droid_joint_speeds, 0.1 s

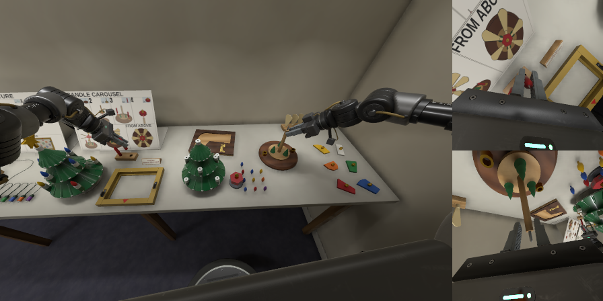R joints 109 67 -122 101 -30 13 -96, 593 -372 170, 47 51 -72, -73 69 1, 26. L joints 96 29 -131 40 -46 51 -132, 704 385 104, 13 -40 -91, -95 -32 0, 13. Torso joints 731. Base. Camera 129 -12 606, 67 -10 -74, -15 -99 0

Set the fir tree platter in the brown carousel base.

[0.71, -0.21, -0.22, 0.17, -0.69, -0.12, 0.59, 0.76, 0.03, -0.02, -0.04, -0.05, -0.01, 0.07, 0.00, 1.00, -0.026, 0.000, 0.000, 0.00]
